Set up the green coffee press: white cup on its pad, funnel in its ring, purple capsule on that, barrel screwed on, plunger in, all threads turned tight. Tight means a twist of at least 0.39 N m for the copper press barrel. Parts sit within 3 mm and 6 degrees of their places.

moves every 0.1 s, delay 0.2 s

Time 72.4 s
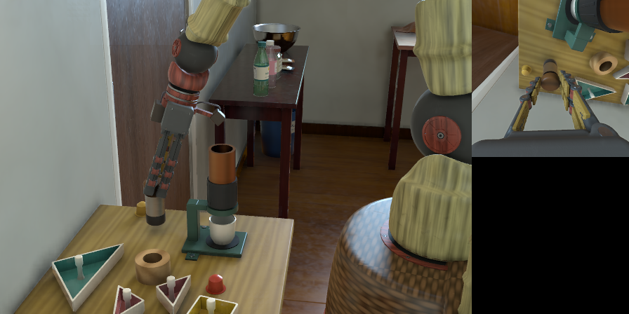C522 R463627538470595497512500401042e542482495

R508446497500505499500
R510446496500506499500
R514447494499507500500
R519449492499507500500
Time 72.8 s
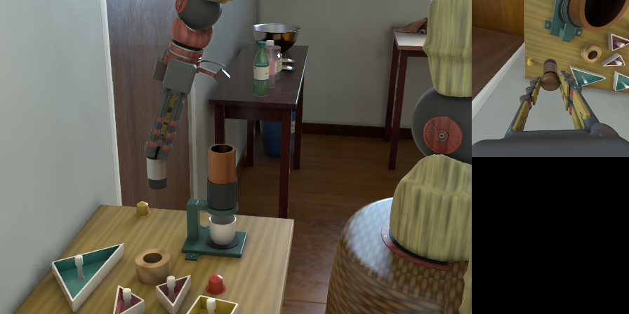C522 R466605537470596499505501400042e554473486

R528456489500507500500
R537465486500508500500
R543475483500508500500
R545483482499508499500
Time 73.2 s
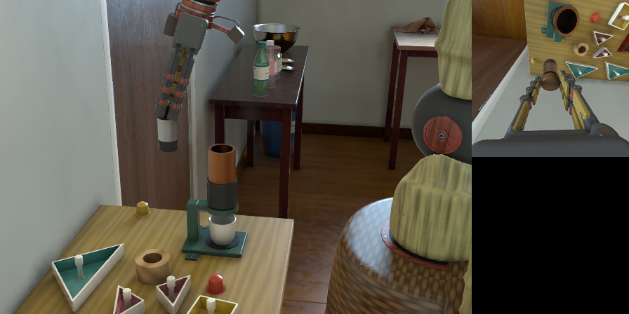C522 R475586533470595502495500400042e570466473

R541491484499507499500
R533497487500506499500
R522502492500504499500
R512505496
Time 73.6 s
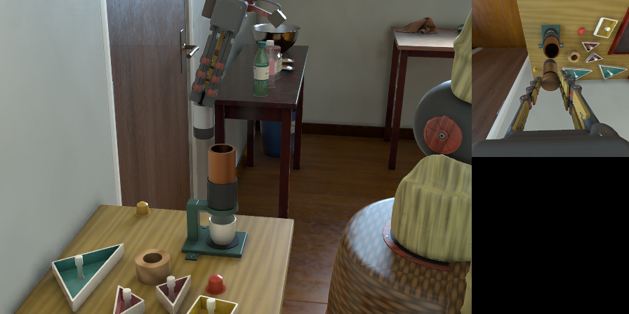C522 R493580526470595505484500401042e585465461

R506505499499501499500
hold
hold
hold
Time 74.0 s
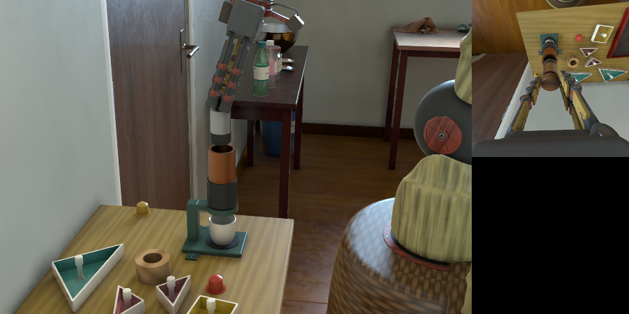C522 R497582524471596506481500402042e586465460

hold
hold
hold
R502503500500500501500
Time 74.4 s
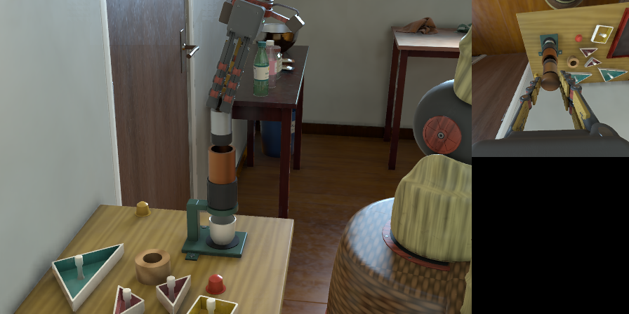C522 R497582524471596506481500402042e587465460

R503507500
R503509500
R502508500
R501507500
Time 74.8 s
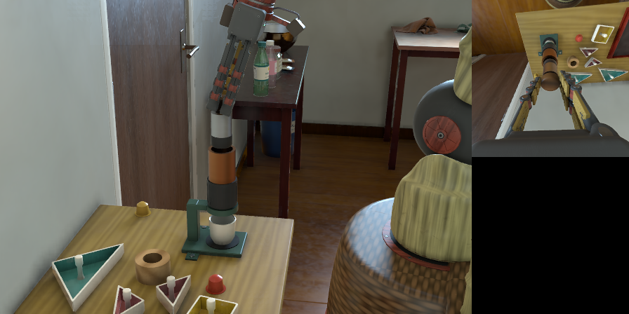C522 R498584524471595506481500402042e586465460

R501505500
hold
R501504500
hold
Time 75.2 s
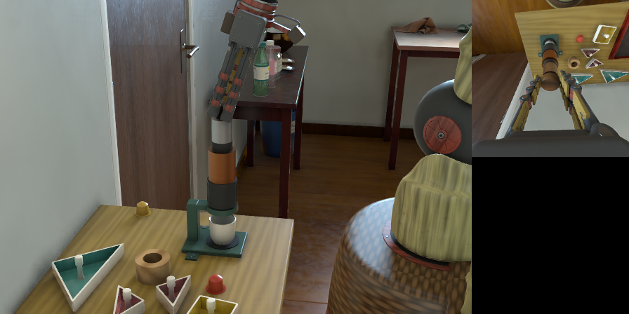C522 R498586524470595506480500402042e585465461

hold
R501511499
R501520499
R501526500
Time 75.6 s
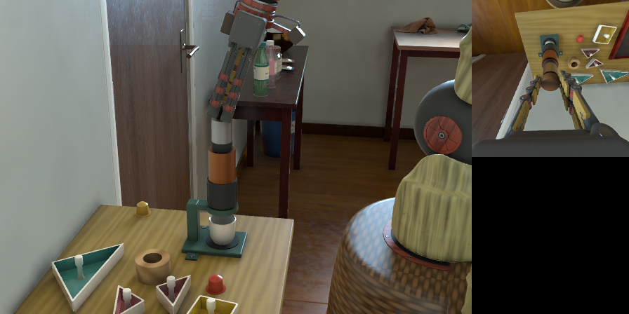C522 R498586524471595506480500402042e584465462

R501530500
R501530500
R501527500
R501523500
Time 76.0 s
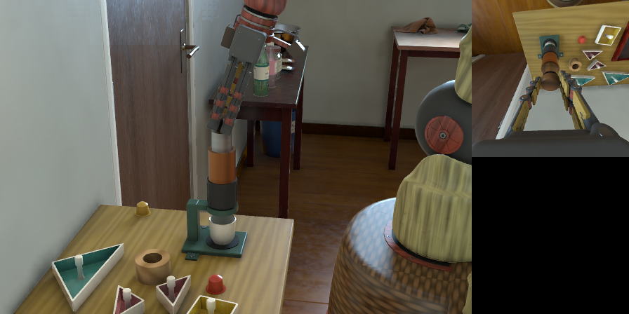C522 R498595524470595506480500402042e580466465

R501519500
hold
hold
R501505499
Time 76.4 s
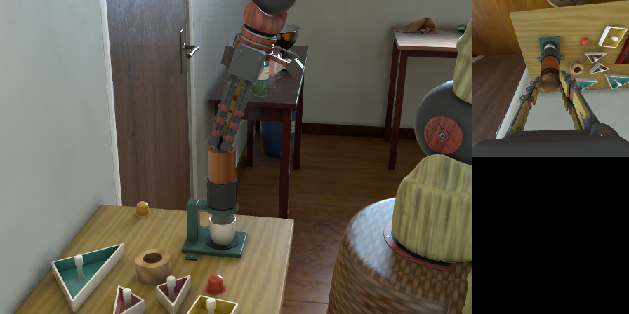C522 R498600524470595506481500402042e578467467

R501500499
R501499499
hold
hold
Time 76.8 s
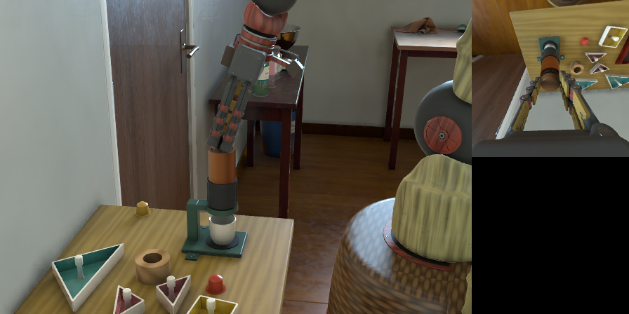C522 R498600524470595506481500402042e579467467

hold
hold
R502499500500500500516
hold
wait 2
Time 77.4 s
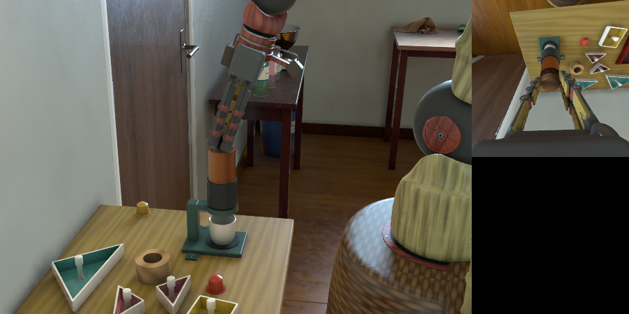C522 R498600524470595506481500402042e579467467

R501499500
hold
hold
hold
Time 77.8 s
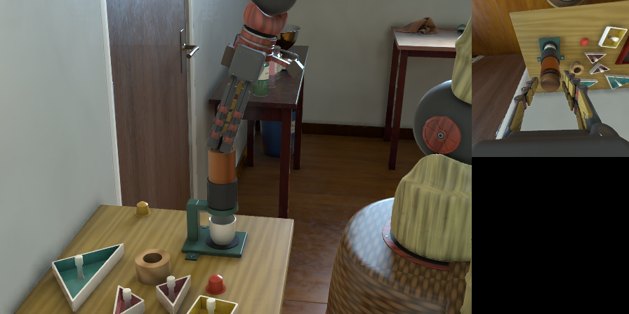C522 R498601524470595506481500402058e579467467

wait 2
R504490498500500500532
R507481495
R514473490
R521471486
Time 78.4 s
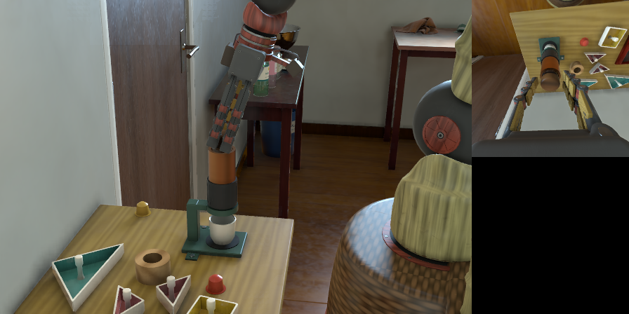C522 R498599524470595506481500402058e580467466

R528474481
R532481478
R530486479
R525489483
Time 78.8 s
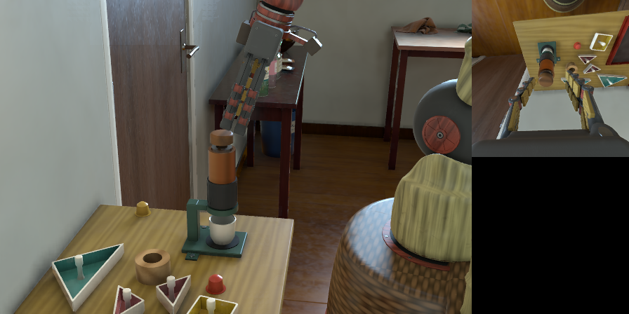C522 R506588518470595506481500402075e593466454

R518493488
R512496493
R506497497
hold
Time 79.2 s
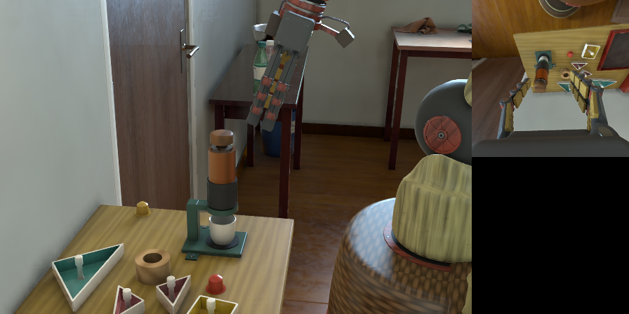C522 R517584510470595507480501402090e605469443

hold
hold
hold
hold
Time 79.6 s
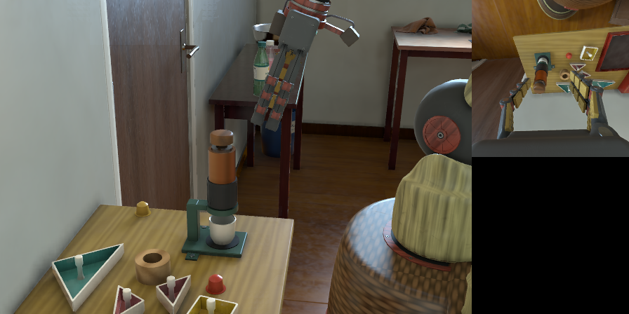C522 R518583509470595506480500402090e606469441

hold
hold
R502498501
hold
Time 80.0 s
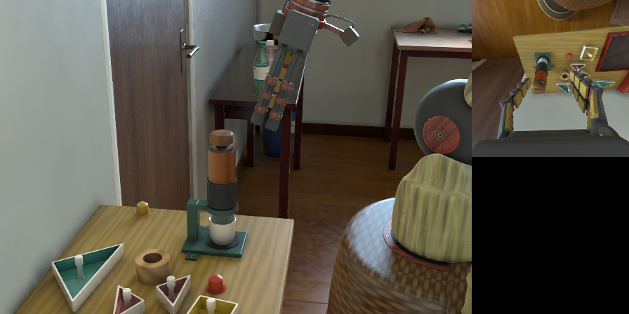C522 R518583509471595506480500402090e606469441

hold
R502499501
hold
hold
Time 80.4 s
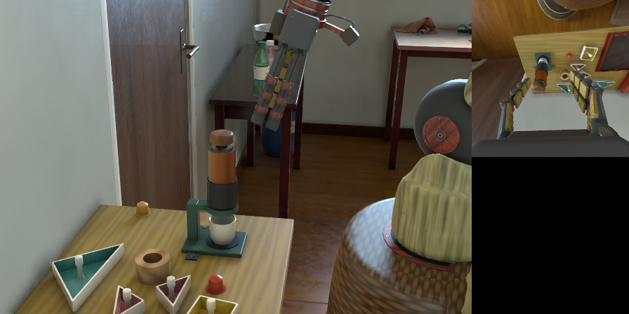C522 R518583509471595506481500402090e606469441

done
